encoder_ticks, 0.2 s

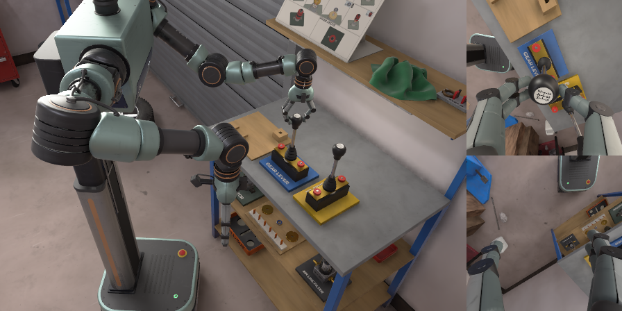R joints -17 112 121 -80 65 122, 394 -408 380, 0 0 -100, 0 100 0, 126, tips 0 -75 146, 12 74 147, -12 74 147. L joints 47 -10 59 -7 -107 -168, 630 145 271, -1 0 -100, 99 12 -1, 39, tips 0 28 145, 12 -27 146, -12 -27 146. Torso joints 941. Base. Camera 419 -1028 1152, -1 74 -68, 100 3 2
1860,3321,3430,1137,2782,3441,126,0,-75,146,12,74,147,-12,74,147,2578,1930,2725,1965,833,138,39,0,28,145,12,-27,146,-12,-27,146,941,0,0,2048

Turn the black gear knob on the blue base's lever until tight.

1860,3321,3430,1137,2782,3441,126,0,-75,146,12,74,147,-12,74,147,2575,1932,2730,1969,834,149,25,0,26,145,12,-26,146,-12,-26,146,941,0,0,2048
